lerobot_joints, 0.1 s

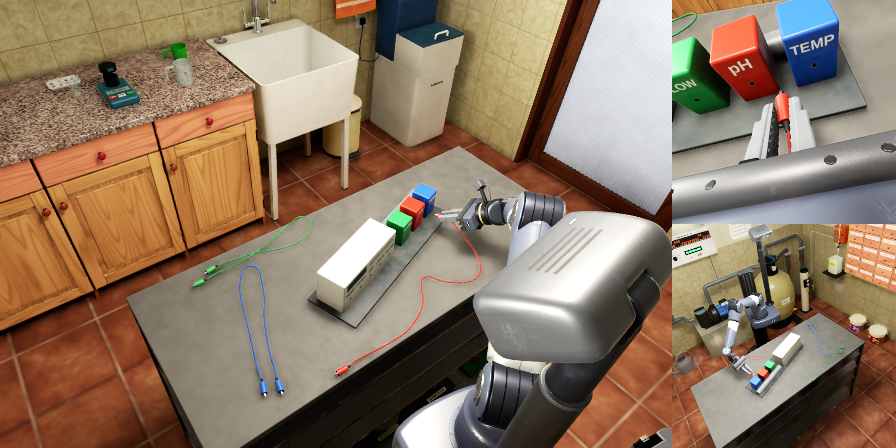R joints 42 70 54 -112 -60 -111, 654 -294 919, 72 43 -54, 50 -86 -1, 14. Torso joints 535. Base. Camera -198 502 1929, 65 -32 -69, -43 -90 2
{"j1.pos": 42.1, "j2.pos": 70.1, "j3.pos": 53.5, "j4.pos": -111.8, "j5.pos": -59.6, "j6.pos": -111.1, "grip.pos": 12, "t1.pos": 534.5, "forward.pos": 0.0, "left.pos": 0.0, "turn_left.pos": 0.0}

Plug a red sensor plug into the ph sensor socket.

{"j1.pos": 40.2, "j2.pos": 68.8, "j3.pos": 58.1, "j4.pos": -108.9, "j5.pos": -56.7, "j6.pos": -114.1, "grip.pos": 0, "t1.pos": 534.5, "forward.pos": 0.0, "left.pos": -0.1, "turn_left.pos": 0.0}
